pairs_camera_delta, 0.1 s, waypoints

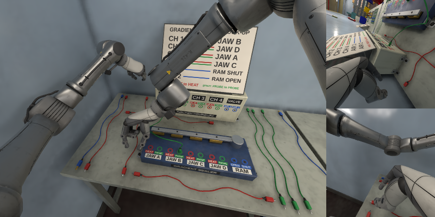R -105 131 475, -18 95 26, -98 -20 4, 14, tips 15 29 134, 16 73 136, 7 47 80, -11 44 71. L -139 -174 783, 0 25 97, -99 -16 4, 15, tips 15 -29 134, 16 -72 135, 7 -47 80, -11 -43 72. Base. Head 0 41. Camera 584, 0 -75 -66

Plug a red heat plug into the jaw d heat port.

R: position x=-15 y=+13 z=+12 rotation rx=-1.0 ry=-0.2 rz=-2.3 grip=+1 thumb thumb_x=+0 thumb_y=+0 thumb_z=-1 index index_x=+0 index_y=+0 index_z=+0 middle middle_x=+0 middle_y=-1 middle_z=-1 ring ring_x=+0 ring_y=+0 ring_z=-1 | L: position x=+6 y=+12 z=+25 rotation rx=+2.2 ry=+1.2 rz=-1.0 grip=-1 thumb thumb_x=+0 thumb_y=+0 thumb_z=-1 index index_x=+0 index_y=+0 index_z=+0 middle middle_x=+0 middle_y=+0 middle_z=+0 ring ring_x=+0 ring_y=+0 ring_z=+1 | base forward=+1 left=+1 turn_left=+0.0
